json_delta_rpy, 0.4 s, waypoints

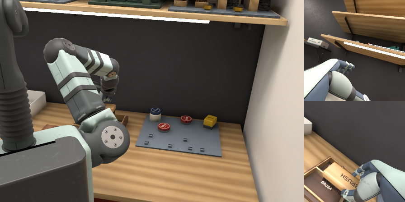R 527 -372 934, 20 24 -95, 77 -63 0, 24, tips 13 14 105, 12 63 105, 6 37 53, -9 36 47. L 541 141 1187, 17 -97 -14, -91 -10 -41, 81, tips 13 10 103, 18 -89 104, 3 -89 105, -11 -90 102. Base. Camera -529 33 1496, 76 -48 -43, -52 -86 4

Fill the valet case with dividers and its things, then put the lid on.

{"right": {"position": {"x": 27.8, "y": 43.7, "z": -20.2}, "rotation": {"roll": 0.1, "pitch": -0.1, "yaw": 0.0}, "grip": 0.10, "thumb": {"thumb_x": 1.1, "thumb_y": 14.6, "thumb_z": -3.0}, "index": {"index_x": 1.6, "index_y": -13.6, "index_z": -2.7}, "middle": {"middle_x": 0.0, "middle_y": -0.5, "middle_z": 0.6}, "ring": {"ring_x": 0.0, "ring_y": -0.4, "ring_z": 0.3}}, "left": {"position": {"x": -0.3, "y": 0.2, "z": 0.1}, "rotation": {"roll": 0.1, "pitch": 0.1, "yaw": 0.0}}, "base": {"forward": -0.2, "left": -0.1, "turn_left": 0.0}}
